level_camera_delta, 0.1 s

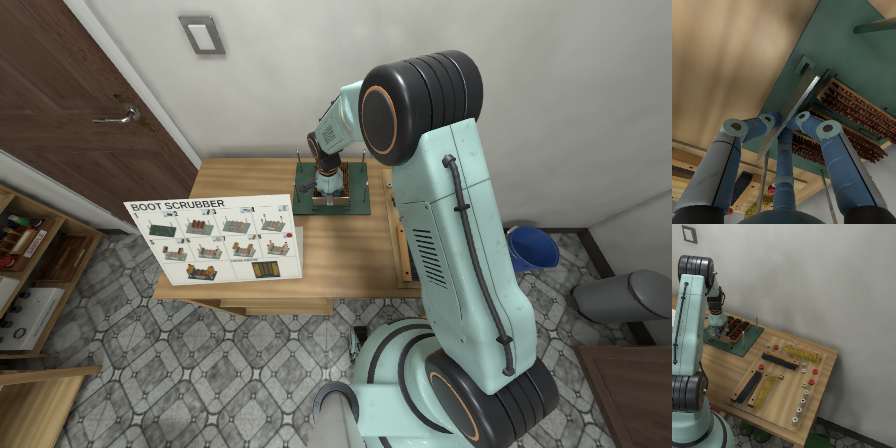R -18 659 454, 3 100 1, 1 -1 100, 1, tips 0 -11 147, 6 5 146, -5 5 146. Base. Head 0 62. Camera 741, 0 88 47, 100 0 0

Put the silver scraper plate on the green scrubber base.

R500506500499500500499t500508496i493495495m507495496 B500500500
